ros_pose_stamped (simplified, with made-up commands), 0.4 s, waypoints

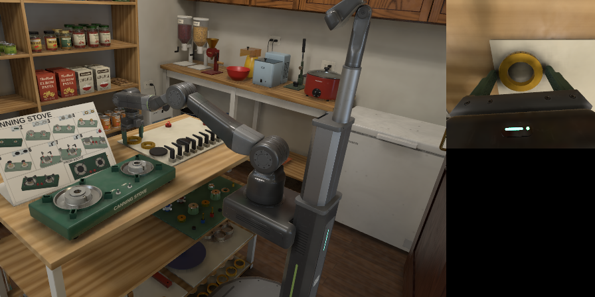R 827 38 23, 0 0 -100, 11 -99 0, 98. Base. Camera -493 1019 732, 55 -72 -42, -78 -63 7
pose: {position: {x: 0.8270, y: 0.0381, z: 0.0228}, orientation: {x: 0.999, y: 0.053, z: 0.002, w: 0.000}}
gripper: {position: 0.0977}
base: {forward: 0.0000, left: 0.0000, turn_left: 0.000}

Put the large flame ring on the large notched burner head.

pose: {position: {x: 0.8264, y: 0.0381, z: 0.0232}, orientation: {x: 0.999, y: 0.053, z: 0.001, w: 0.000}}
gripper: {position: 0.0577}
